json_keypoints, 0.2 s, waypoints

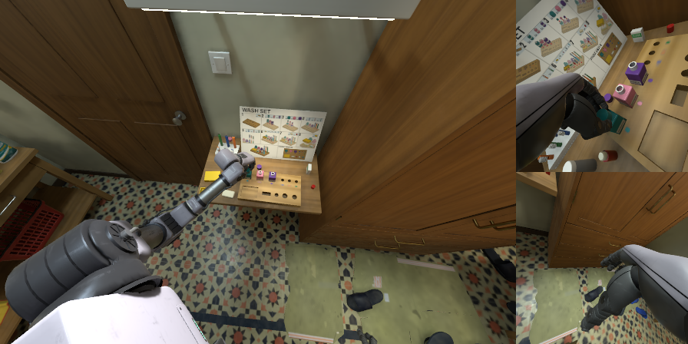R 270 -330 83, 0 0 -100, 100 0 0, 96, tips 15 -12 123, 26 105 124, 5 106 125, -16 106 122, -40 102 103. L 487 402 99, -1 1 -100, -100 -10 1, 20, tips 15 -29 124, 22 -62 125, 5 -65 125, -11 -40 59, -27 -38 54. Base. Head 45 60. Camera 207 48 856, 35 36 -87, 71 -70 0
{"right": {"points": [269.6, -330.0, 203.4, 211.6, -329.6, 83.4, 327.6, -329.6, 83.4], "thumb": [15.0, -12.1, 123.1], "index": [25.9, 105.5, 124.4], "middle": [5.0, 106.4, 125.3], "ring": [-16.1, 106.2, 121.7], "little": [-39.7, 102.0, 103.2]}, "left": {"points": [488.7, 400.6, 219.1, 467.6, 400.2, 99.4, 506.9, 404.0, 98.9], "thumb": [15.2, -29.0, 123.9], "index": [21.8, -62.2, 124.8], "middle": [5.0, -64.8, 125.2], "ring": [-11.5, -40.0, 58.8], "little": [-27.2, -37.6, 53.9]}, "base": [0.0, 0.0, 0.000], "head": [0.790, 1.045]}

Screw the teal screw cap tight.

{"right": {"points": [269.7, -330.0, 203.4, 211.8, -329.8, 83.4, 327.8, -329.9, 83.5], "thumb": [15.0, -12.0, 123.1], "index": [25.9, 105.4, 124.4], "ring": [-16.1, 106.2, 121.8]}, "left": {"points": [486.9, 402.1, 219.8, 475.0, 408.0, 99.9, 497.5, 397.7, 99.8], "thumb": [15.5, -44.6, 119.0], "index": [20.9, -55.6, 122.8], "middle": [5.0, -55.5, 121.8], "ring": [-11.4, -40.5, 57.7], "little": [-27.1, -38.5, 52.5]}, "base": [0.1, -0.2, 0.000]}
